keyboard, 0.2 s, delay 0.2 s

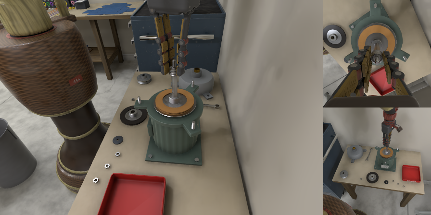R 18 200 377, 1 100 0, 80 -1 -60, 23. Camera 1191, -4 66 75, 100 6 0

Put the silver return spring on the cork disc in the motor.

> f24 x6
